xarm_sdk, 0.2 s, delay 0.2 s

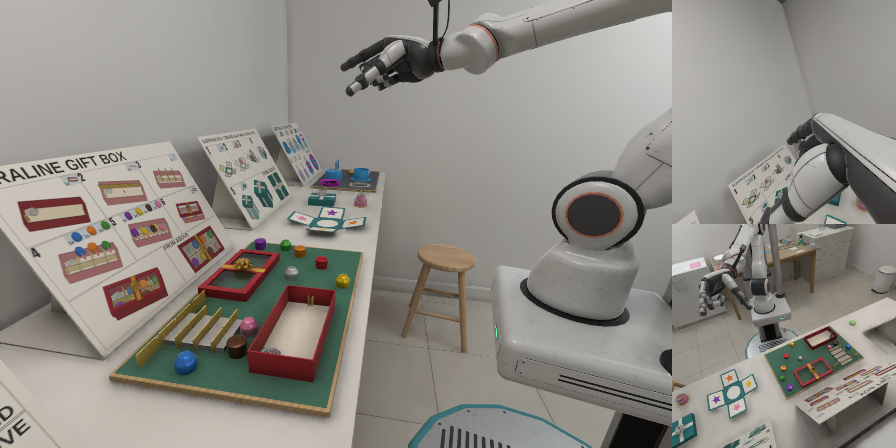R 570 -140 426, 86 21 -47, 41 -83 38, 100, tips 21 -16 175, 21 148 176, 8 62 106, -14 57 94, -30 56 85. Base. Camera 280 673 358, 34 -88 -33, -93 -37 3
arm.set_servo_cartesian([570.5, -139.6, 425.8, 141.1, -53.1, 59.2])
arm.set_gripper_position(621)
arm.move_thumb(21.4, -15.8, 175.2)
arm.move_index(21.5, 148.2, 176.0)
arm.move_middle(8.5, 62.0, 105.7)
arm.move_ring(-14.0, 57.1, 94.3)
arm.move_little(-30.5, 55.7, 84.8)
base.move(0.0, 0.0, 0.0)

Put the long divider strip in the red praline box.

arm.set_servo_cartesian([614.8, -93.6, 408.9, 146.9, -45.4, 60.0])
arm.set_gripper_position(451)
arm.move_thumb(21.6, 2.2, 176.3)
arm.move_index(21.5, 124.3, 177.9)
arm.move_middle(8.5, 62.0, 105.5)
arm.move_ring(-14.1, 56.8, 94.2)
arm.move_little(-29.8, 54.9, 85.1)
base.move(-0.2, 0.0, 0.0)
